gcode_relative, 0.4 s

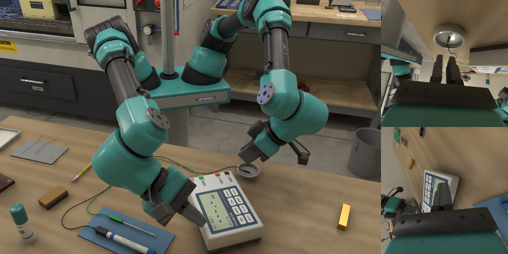R 894 -127 935, 35 68 -64, 36 -73 -58, 0. L 708 60 914, -39 -44 -81, 76 -65 -1, 12. Camera 1287 -248 1411, -81 22 -54, 25 97 1

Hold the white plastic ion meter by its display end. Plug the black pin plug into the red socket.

T1 G91 G1 X0.0 Y-0.1 Z0.0
T2 G91 G1 X-1.3 Y0.2 Z-2.1 A0.2 B-0.5 C-0.4 S12.0
